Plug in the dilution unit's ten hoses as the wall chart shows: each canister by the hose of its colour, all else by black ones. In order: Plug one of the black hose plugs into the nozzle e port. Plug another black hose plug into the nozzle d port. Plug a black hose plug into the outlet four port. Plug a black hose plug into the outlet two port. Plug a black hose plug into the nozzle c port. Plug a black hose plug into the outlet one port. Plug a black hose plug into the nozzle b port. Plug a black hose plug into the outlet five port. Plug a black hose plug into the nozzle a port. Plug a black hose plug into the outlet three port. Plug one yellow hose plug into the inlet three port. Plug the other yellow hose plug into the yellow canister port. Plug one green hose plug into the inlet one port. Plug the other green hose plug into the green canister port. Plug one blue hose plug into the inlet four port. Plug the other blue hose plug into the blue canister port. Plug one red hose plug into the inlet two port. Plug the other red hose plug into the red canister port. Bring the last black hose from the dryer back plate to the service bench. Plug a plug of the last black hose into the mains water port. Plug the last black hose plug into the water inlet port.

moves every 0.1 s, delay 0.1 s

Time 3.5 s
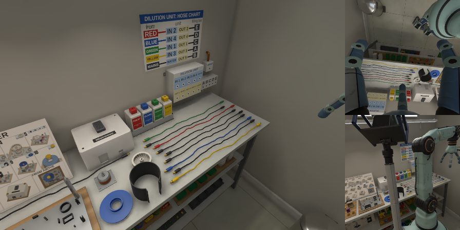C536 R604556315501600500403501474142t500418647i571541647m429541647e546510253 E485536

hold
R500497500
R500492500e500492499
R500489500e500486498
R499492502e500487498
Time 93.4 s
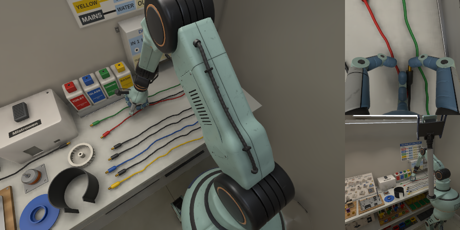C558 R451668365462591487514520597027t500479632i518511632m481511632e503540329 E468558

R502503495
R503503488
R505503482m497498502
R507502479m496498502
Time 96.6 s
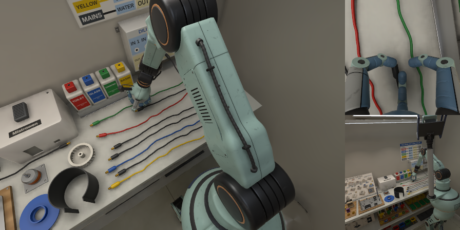C558 R454666369461591486516522596027t500479632i518511632m481511633e505541331 E468558

R511495502488517500500
R512499502486519500500
R512500502485519500500
R512501501485519500500
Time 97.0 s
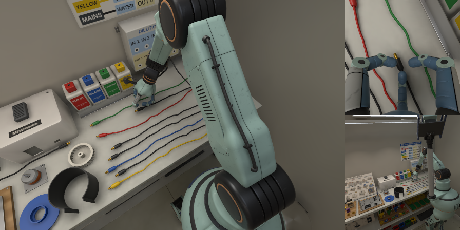C558 R459663370457588480539538584027t500479632i518511632m481511633e509541332 E468558

R513501502485520500500
R513500501486520500500
R512500501487518499500
R507501501492511499500
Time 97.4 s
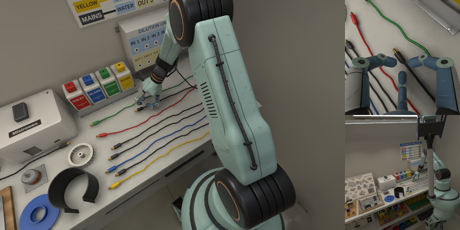C558 R464663370450583475561554559027t500479632i518511632m481511633e513542336 E468558

R502501500497504500500
hold
hold
R505500501494508500500
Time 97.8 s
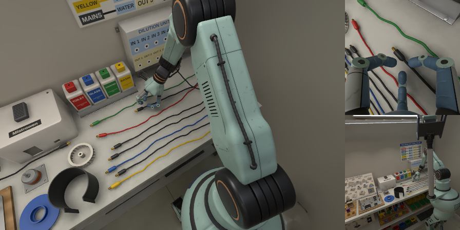C558 R465664371449582474565556551027t500479632i518511632m481511633e515543337 E468558

R510500501489515500500
R508500501492511500500
hold
hold
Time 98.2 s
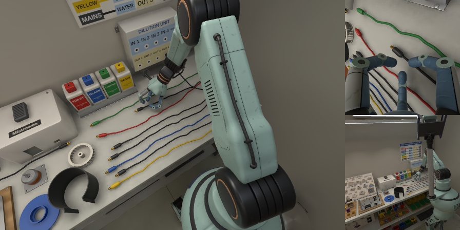C558 R468663371445579473571561535027t500479632i518511632m481511633e517544338 E468558

hold
R492502496
R484504492
R482505491
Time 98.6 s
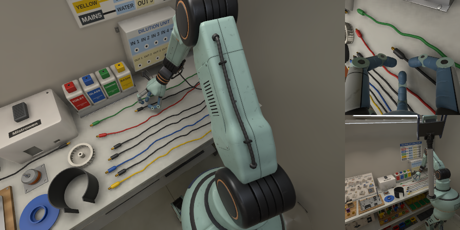C558 R466664370445579473571561535027t500479632i518511632m481511633e516544338 E468558

R484506493499500500500
R489507495
R493508496
R497508498
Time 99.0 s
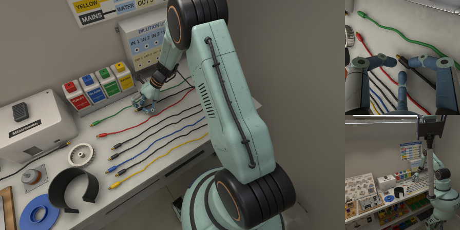C558 R460667367445579473571561534027t500479632i518511632m481511633e512546338 E468558

R499508500
R500507500
R500506500
R500505499
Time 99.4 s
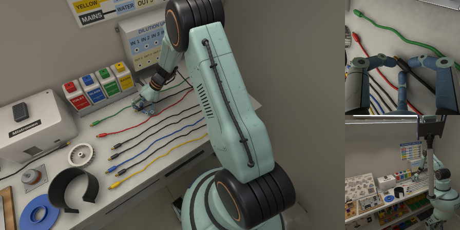C558 R459670367445579473571561534026t500479632i518510632m481510633e511548339 E468558

hold
Ri501502501
Ri501503501m500503501
Rt500505500i496500501m504500501
hold
Rm504499501
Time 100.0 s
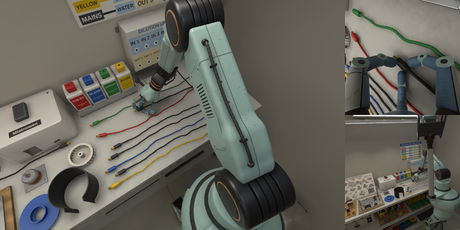C558 R459670367445579473571561535025t500480632i518509632m482509632e511548339 E468558

Rt500504500i495499500m505499500
Rt500499500i495499500m505499500
Ri499501500m501501500
Rt500502498i496500497m504499497
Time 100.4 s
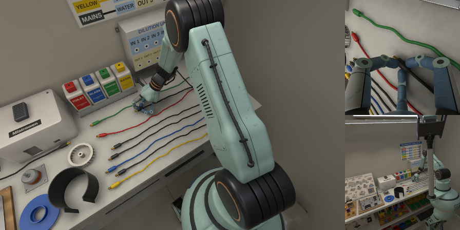C558 R459670367445579473571561535016t500483632i514506633m486506633e511548339 E468558

Ri495500497m505499497
Rt500505498i494499497m506499497
Rm506498497
Ri493498497m507498496
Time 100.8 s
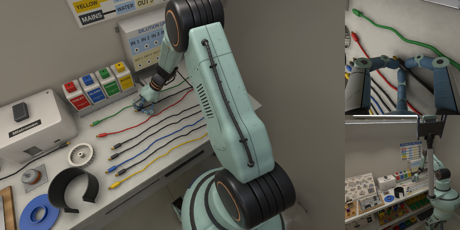C558 R459670367445579473571561535015t500485631i514506632m486506632e511548339 E468558

Ri492498496m508497495
R499502500t500504499i491497495
R499500500m509496494
R499497499t500504499i490497494m510496493
R500493499
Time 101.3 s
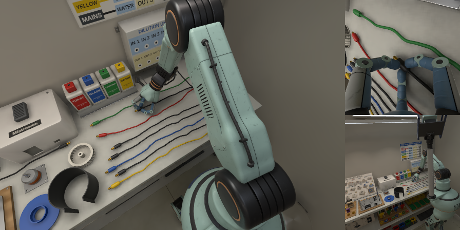C558 R459670367445579473571561534013t500487630i514506632m486506632e511548339 E468558

R500491500m511496493
R500489500
R500486500t500501500i490497493
R500482500
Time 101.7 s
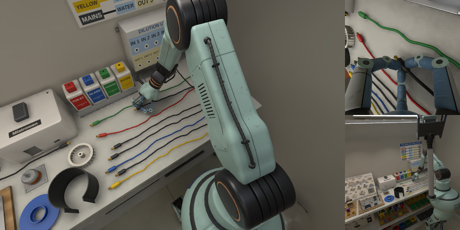C558 R459665366445579473571561534012t500488630i514506632m486506632e512545337 E468558

R500482500i489497493
R500489500
R500497500
Rm512497492
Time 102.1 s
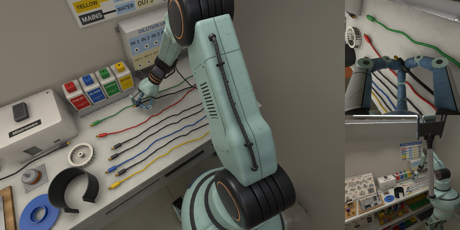C558 R459660366445579473571561534012t500488630i514506632m486506632e513541335 E468558

hold
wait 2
Rt500501501
R500499500
R501490502503505496500
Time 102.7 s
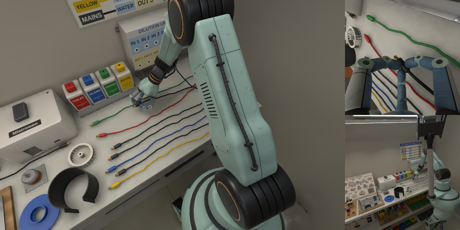C558 R459660366445579473571561534012t500488630i514506632m486506632e513541335 E468558

R503479504507512491500
R506474505509516489500i488498492
R507475508510517490500
R508476511510518492500
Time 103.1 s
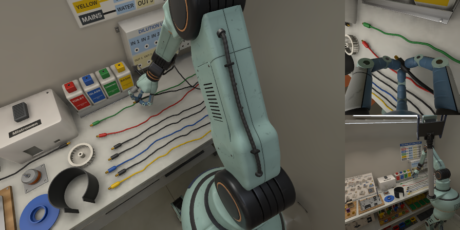C558 R461652369450586488582551527012t500488631i514506632m486506632e514531326 E468558

R509479512510519493500m513497492
R511480514510520494500
R512480514510520496500
R512481515511519498500
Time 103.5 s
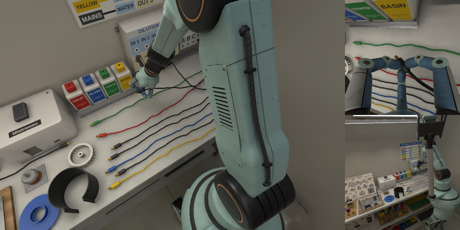C558 R465643375460590514592539509012t500488631i514506632m486506632e516521314 E468558

R512483516511519499500
R513485517511520501500m513498492
R514487518511520502500
R515490519511519503500t500500501
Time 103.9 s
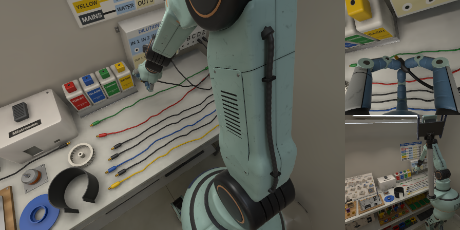C558 R471634383468586540591539487012t500488631i514506632m486506632e518516307 E468558

R516493521511519504500
R515498522510519506500
R512502524511518507500
R507508527511517508500
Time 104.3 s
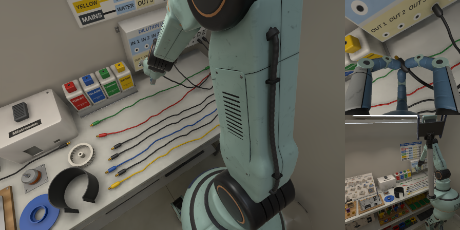C558 R478631394478575563579551467013t500487631i514506632m486506632e518516308 E468558

R501514528511516509500
R496516524510513510500
R493515518508509509500
R492513514505505505500
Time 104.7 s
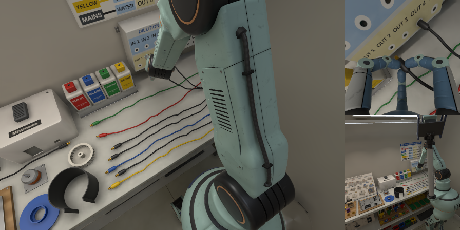C558 R478635404483563576565565460013t500487632i514506632m486506632e513523315 E468558

R494510510502502502500i487498492
R497506506
R499503502
hold
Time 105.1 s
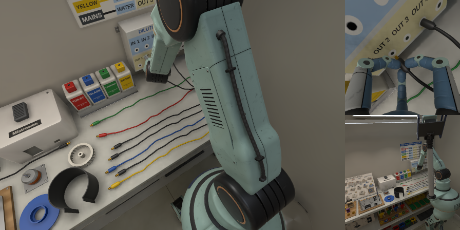C558 R476639409484559579559570460013t500487632i514506632m486506632e509528320 E468558

hold
hold
R498500502
R495499505500501500500
R495499506
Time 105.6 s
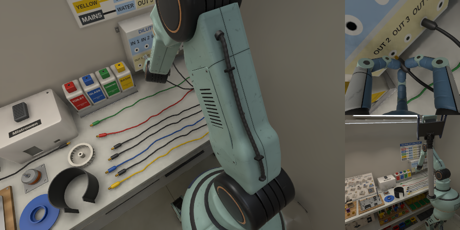C558 R475639410484558580559570460013t500487632i514506632m486506632e509529321 E468558

R497500505501500500500
R498500505503499501500i487499491
R498499504505498503500
R498499502
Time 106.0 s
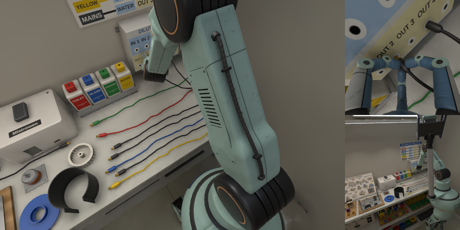C558 R473639412483556581558572463013t500487632i514506632m486506632e508530322 E468558

R499499501501499501500t500503496i490496494m510495493
hold
hold
Rt500501500
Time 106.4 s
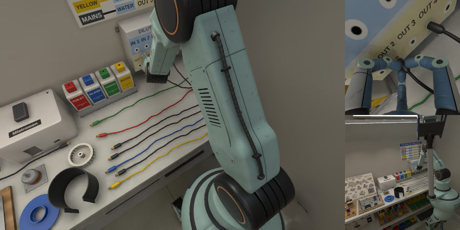C558 R473639413481554582558574465011t500490629i514506632m486506632e508531323 E468558

Rt500500501m511496493
Ri489496493
R498500502503499501500t500503499i486494490m515494489
R497499504505498503500i485494489
R497499505504498502500m516493489
